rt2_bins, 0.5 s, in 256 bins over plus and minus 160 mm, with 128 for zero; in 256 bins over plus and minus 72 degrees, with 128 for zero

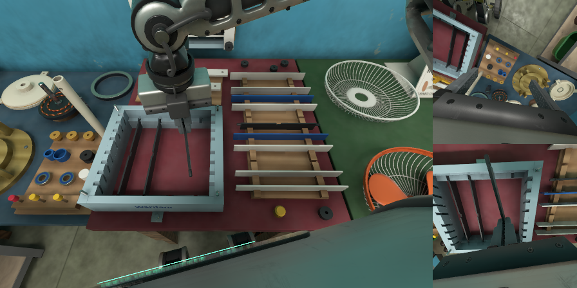R 364 -8 120, 0 0 -100, -4 -100 0, 3. L 340 350 277, 0 0 -100, 0 100 0, 110. Base. Head -13 57. Camera 108 -16 439, 52 -12 -84, -23 -97 0

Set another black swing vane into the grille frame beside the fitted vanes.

0 123 153 101 128 128 111 255 128 128 128 128 128 128 0 128 128 128 128 128
